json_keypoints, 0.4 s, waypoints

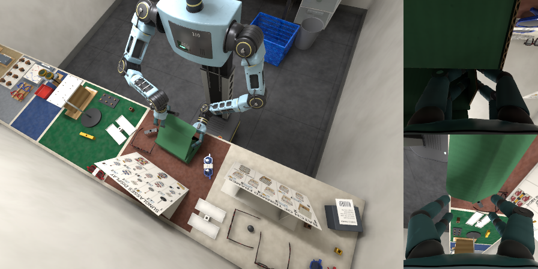R 402 -78 220, 5 -23 -97, 98 22 -1, 70, tips 18 -44 131, 19 43 131, -19 43 131, -19 -43 131. L 443 110 111, 99 6 -12, -7 99 -8, 0, tips 19 11 130, 19 -3 129, -19 -7 130, -19 6 130. Base. Camera 647 401 1112, -26 -25 -93, -46 88 -11
{"right": {"points": [396.5, -50.7, 337.3, 358.0, -87.7, 220.7, 445.9, -68.0, 220.2], "thumb": [18.2, -43.5, 130.8], "index": [18.6, 42.7, 131.0], "middle": [-18.6, 42.6, 131.3], "ring": [-18.6, -43.0, 130.5]}, "left": {"points": [324.4, 102.8, 125.7, 442.6, 119.7, 109.9, 443.9, 99.8, 111.5], "thumb": [18.8, 10.7, 130.3], "index": [18.6, -3.0, 128.6], "middle": [-18.6, -7.5, 130.5], "ring": [-18.6, 6.4, 130.2]}, "base": [0.0, 0.0, 0.000]}

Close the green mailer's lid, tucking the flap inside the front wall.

{"right": {"points": [438.9, 4.8, 322.9, 368.2, 3.4, 216.0, 456.1, 2.6, 195.9], "thumb": [18.3, -43.9, 130.7], "index": [18.6, 42.3, 130.8], "middle": [-18.6, 42.5, 131.3], "ring": [-18.6, -43.5, 130.6]}, "left": {"points": [324.9, 103.0, 125.3, 443.0, 120.0, 109.3, 444.4, 100.0, 110.8], "thumb": [17.8, 1.7, 126.3], "index": [19.1, 12.2, 119.5], "middle": [-17.6, 6.8, 124.3], "ring": [-17.6, -14.6, 117.2]}, "base": [0.1, 0.0, 0.000]}
